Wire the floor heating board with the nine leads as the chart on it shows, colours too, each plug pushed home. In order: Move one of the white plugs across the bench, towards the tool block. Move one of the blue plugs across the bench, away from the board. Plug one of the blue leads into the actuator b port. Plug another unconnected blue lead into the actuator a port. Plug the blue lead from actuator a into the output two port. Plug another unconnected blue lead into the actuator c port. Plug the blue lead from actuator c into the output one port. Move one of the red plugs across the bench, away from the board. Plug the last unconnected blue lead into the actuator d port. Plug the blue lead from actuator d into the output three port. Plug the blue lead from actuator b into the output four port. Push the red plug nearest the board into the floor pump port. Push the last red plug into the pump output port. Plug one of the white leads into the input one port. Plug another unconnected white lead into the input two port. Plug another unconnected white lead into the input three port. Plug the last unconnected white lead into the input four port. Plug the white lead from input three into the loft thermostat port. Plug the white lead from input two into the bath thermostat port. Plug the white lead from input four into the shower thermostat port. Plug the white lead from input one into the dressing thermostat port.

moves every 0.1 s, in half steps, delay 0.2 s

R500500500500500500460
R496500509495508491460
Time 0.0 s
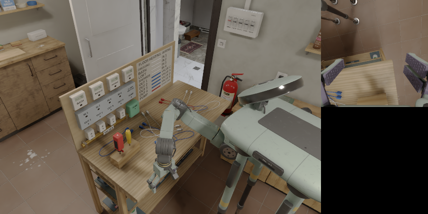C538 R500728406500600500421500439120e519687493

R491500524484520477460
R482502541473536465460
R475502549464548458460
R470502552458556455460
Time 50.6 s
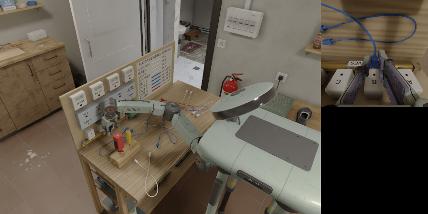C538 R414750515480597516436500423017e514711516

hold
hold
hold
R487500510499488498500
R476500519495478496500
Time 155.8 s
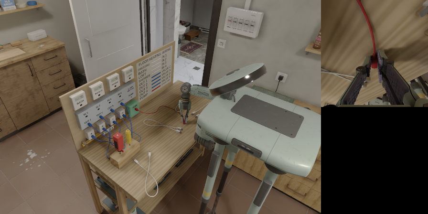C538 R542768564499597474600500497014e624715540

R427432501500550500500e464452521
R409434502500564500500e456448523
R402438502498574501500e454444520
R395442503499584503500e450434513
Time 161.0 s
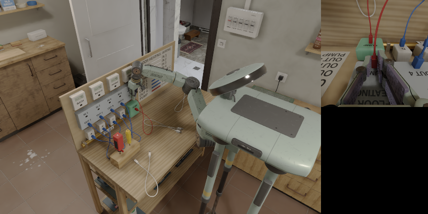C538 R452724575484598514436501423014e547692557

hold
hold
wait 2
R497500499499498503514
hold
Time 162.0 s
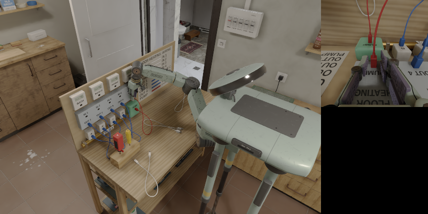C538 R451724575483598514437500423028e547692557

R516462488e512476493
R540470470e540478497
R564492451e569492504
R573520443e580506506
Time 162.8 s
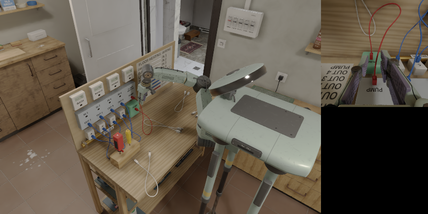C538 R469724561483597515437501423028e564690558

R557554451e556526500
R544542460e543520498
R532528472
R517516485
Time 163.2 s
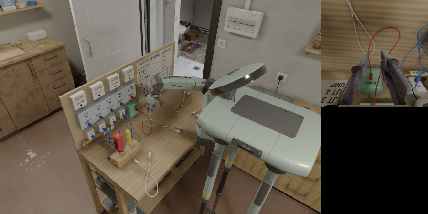C538 R483736549483597515437501423028e579695558

hold
hold
hold
B499500500
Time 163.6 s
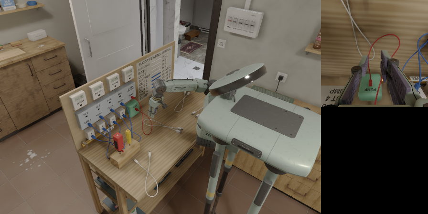C538 R486739547483598514437500423028e583697558

B491495500
B479486500
B468479500
B463476500
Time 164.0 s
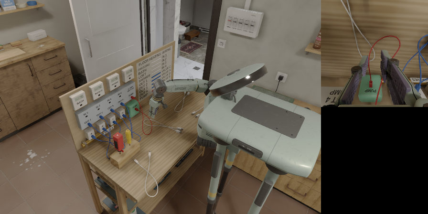C538 R490740546484598514437501423028e587697557

B465478500
B476484500
R499502498 B491494500
hold
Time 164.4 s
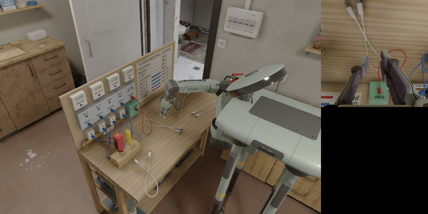C538 R507739544483598514437500423028e601697556

hold
hold
hold
hold
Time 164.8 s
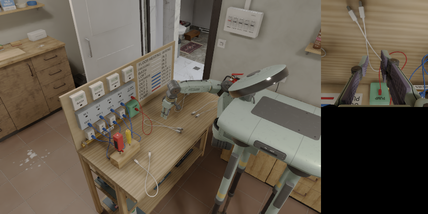C538 R507739544483598514437500423028e604697555

R500498500500496500500
R503488501500482500500
R507480500500462500500
R517480502500442500500
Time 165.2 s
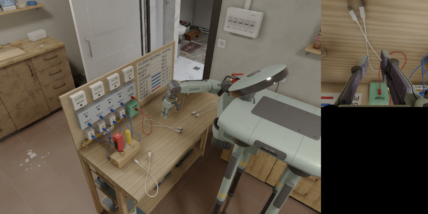C538 R508738544482598513442500419028e604698556

R527484503500426500500e534544503
R532496502501414502500e532554502
R533506501501406502500e525564504
R529516502500404500500e519544501
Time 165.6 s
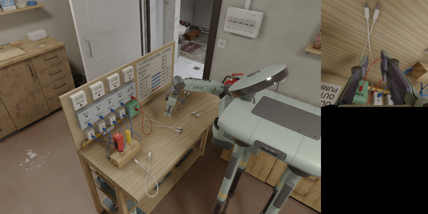C538 R513735544477597502491500400028e610707556

R523522500500404500500e513528499
R519524501500404500500e506508499
R517524502498404501500e503494498
R516526500498404501500e497486499
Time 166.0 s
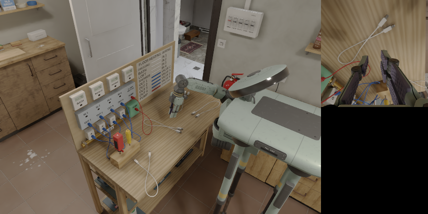C538 R518739544481597486560500420028e614714556

R514528501500404500500e493474500
R513526502500402500500e482468501
R513526502500402500500e478466501
R513528502500404500500e478458499
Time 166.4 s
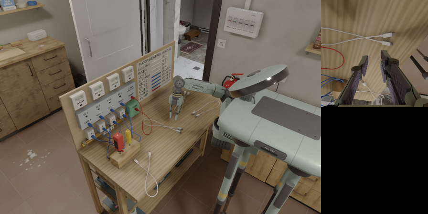C538 R522745544495597476598500482028e612709556

R514530501500404500500e475450496
R514530504500404500500e472468500
R515532505500404500500e475478501
R514534504497412499500e481498504
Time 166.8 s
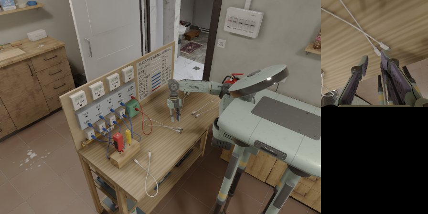C538 R524751545511597478590500544028e608702556

R514532504500420500500e488516507
R514528504500436500500e495524507
R511524503500452500500e498502501
R507516500500474500500e501490497
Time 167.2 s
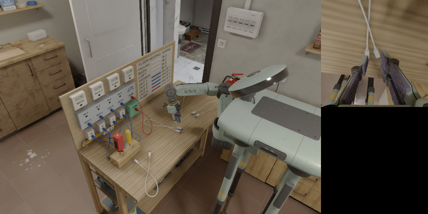C538 R527758546523597488545500589028e604702557

R503504501500492500500
hold
hold
R515506494500496500500
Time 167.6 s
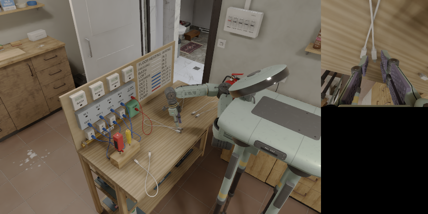C538 R529761546525597492529500596028e604702557

R529514490500492500500
R536516491500490500500
R533518490500490500500
R519526493e519508496
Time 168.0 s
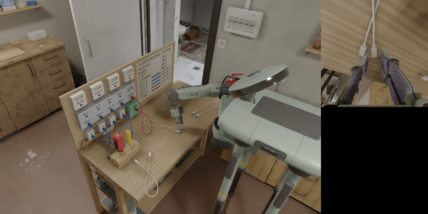C538 R534763545525597493524500597028e609704556

R506534499e504508500
R500524500
R497510499
R486502504
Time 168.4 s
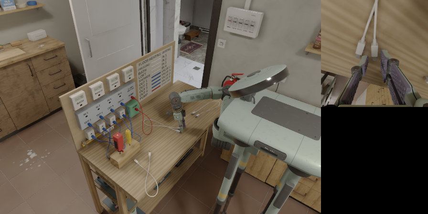C538 R537769544525597494522500598028e611706556

R472502507
R467502507
R469502506
R481502504
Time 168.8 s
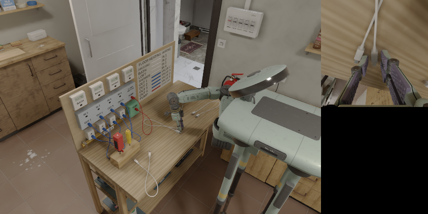C538 R532769545525597494522500598028e608707557

hold
hold
hold
R500498500500500500473
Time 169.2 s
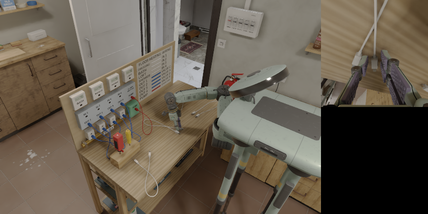C538 R529770545525597494522500598028e603707558

hold
R500500500
hold
hold
hold
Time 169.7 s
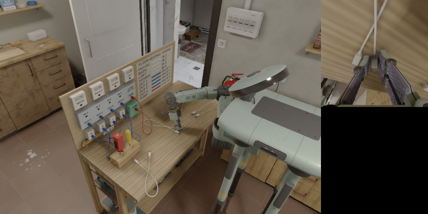C538 R529769545525597494522500598017e604707558

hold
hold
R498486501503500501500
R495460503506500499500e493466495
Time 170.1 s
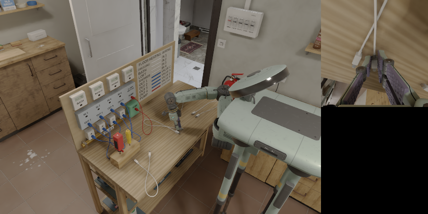C538 R529769545525597494522500598014e604707558

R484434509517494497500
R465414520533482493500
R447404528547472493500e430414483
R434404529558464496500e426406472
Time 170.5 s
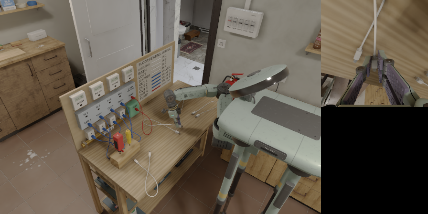C538 R527759547527596504518491598014e598697557

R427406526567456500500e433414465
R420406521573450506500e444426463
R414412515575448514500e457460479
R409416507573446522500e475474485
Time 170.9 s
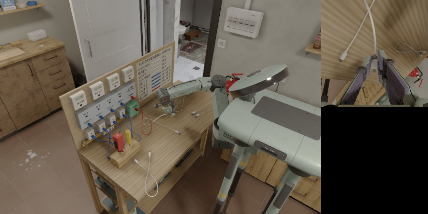C538 R512738553519582553491447585014e583678550

R403424496568442530500e488494495
R395426487564436534500e500508504
R395438478553436539500e510530517
R392446466545432541500e517546525
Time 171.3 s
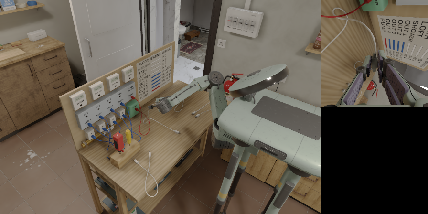C538 R494721554483548586478413544013e579675548

R392454454533430536500e522542522
R392464445519430528500
R394476441507430517500
R394484437502428508500e515526510
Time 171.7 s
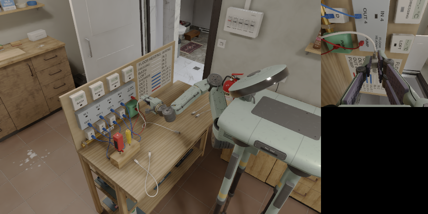C538 R470709547435508576493400505013e581682552

R399492434501432502500
R401498430500434500500
R400504428500436500500e462532511
R402510427500438500500e445524504
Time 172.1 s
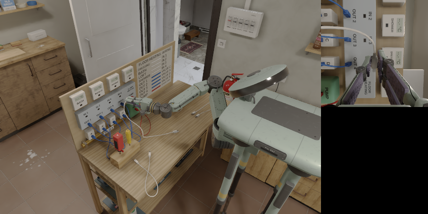C538 R444704531404500529500400500013e580690555

R404518426499442498500e429536505
R405522428499446498500e414558504
R408526433497454499500e405582500
R411534439499460498500
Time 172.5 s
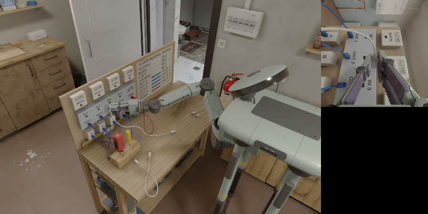C538 R425705516400500490500400499013e569694555

R421534451500468500500
R440528472500480500500
R463520489499488498500
R487512498
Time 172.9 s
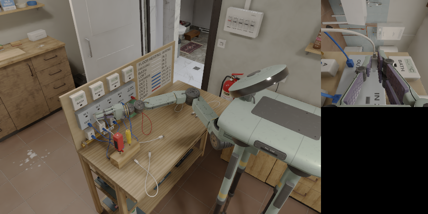C538 R405711503408500460500400499013e548712553

R498506501
hold
hold
hold
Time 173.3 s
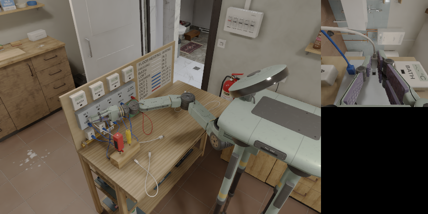C538 R401713501410501456500400500013e543718551

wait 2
R498500501
hold
R500500500
hold
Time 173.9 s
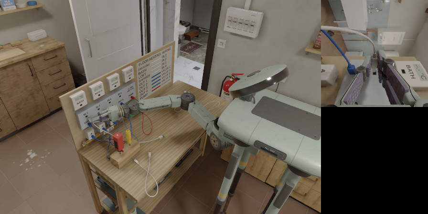C538 R400714501410501456499400500013e543718551

R499500503501498502500
R494500510502484503500
R489500518505472504500
R493504516504478502500e473572481
R499504505501492502500e487548489
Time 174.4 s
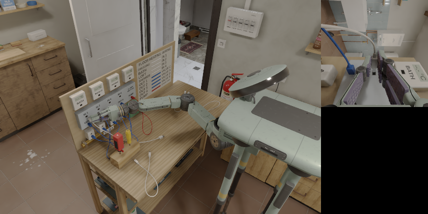C538 R400713503414500449501400498013e540725550

Re499512498
hold
hold
R498500501
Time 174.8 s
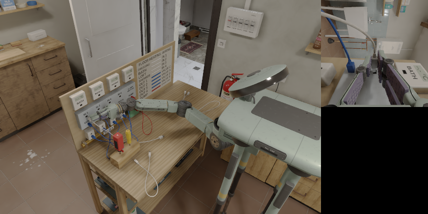C538 R399714504418500443502400497013e538731548

R497498502
R495498503
R494500506
R492500507
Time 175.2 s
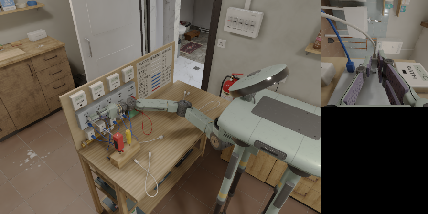C538 R399714504418500443502400497013e537731548

R495500503
R496500498
hold
R496500500500498500500
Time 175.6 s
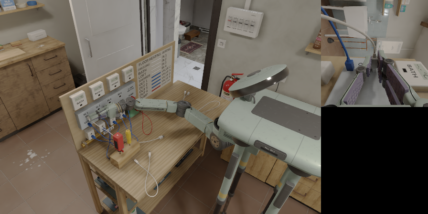C538 R398714505418500443502400497013e537731548

R495502503500492500500
R497502506500488500500
R497502511500486500500
R495502512499490498500
